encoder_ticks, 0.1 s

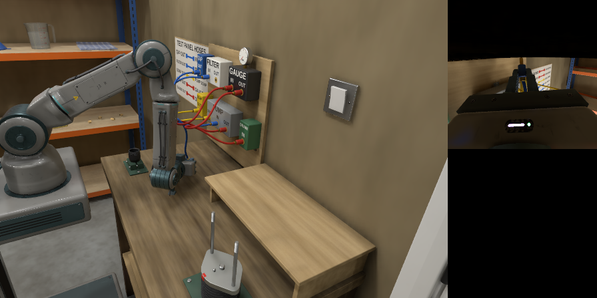R joints 10 57 -10 128 119 86 -4, 543 38 44, 68 70 -23, -72 69 -7, 15. Torso joints 516. Camera 127 -888 582, 47 77 -43, 86 -51 5
2158,2695,1932,3500,3399,3031,2006,15,516

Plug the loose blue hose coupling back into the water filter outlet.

2175,2691,1896,3522,3284,3085,1915,0,516
